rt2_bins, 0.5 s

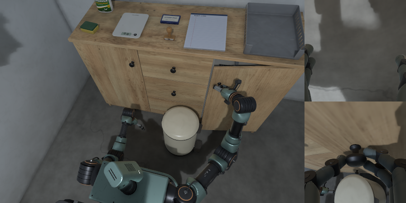R 645 -321 680, 74 41 -54, 16 -88 -45, 25, tips 0 -22 145, 12 21 146, -12 20 146. L 543 237 134, 0 0 -100, 0 -100 0, 126, tips 0 75 145, 12 -74 147, -12 -74 147. Camera -44 -228 1568, 50 23 -84, 26 -96 -10

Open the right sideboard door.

0 59 99 128 129 128 179 235 128 128 128 128 128 128 128 128 128 128 128 128 128 128 128 0 128 128 128 128 128 128 128 128 128
